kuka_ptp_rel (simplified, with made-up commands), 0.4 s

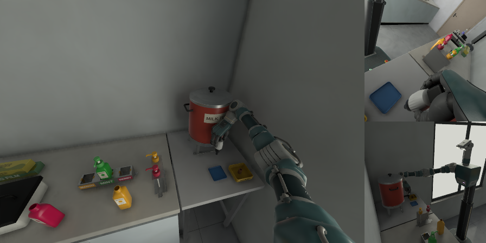R joints 64 44 -43 41 92 -107 -107, 573 -374 200, 0 1 -100, -22 98 1, 38, tips 15 19 124, 24 73 126, 7 71 126, -10 40 66, -22 39 59. Torso joints 846. Base. Camera 139 -30 724, 78 -22 -59, -28 -96 0

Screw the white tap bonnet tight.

PTP_REL {A1 -4.49, A2 3.32, A3 3.39, A4 7.18, A5 1.97, A6 5.52, A7 10.70}
GRIP(19.5)
SET_thumb({thumb_x 1.4, thumb_y 18.9, thumb_z -4.4})
SET_index({index_x -1.2, index_y -7.3, index_z -2.6})
SET_middle({middle_x -1.0, middle_y -7.2, middle_z -3.5})
SET_ring({ring_x 0.0, ring_y 0.0, ring_z -2.6})
SET_little({little_x 0.8, little_y 0.0, little_z -1.8})
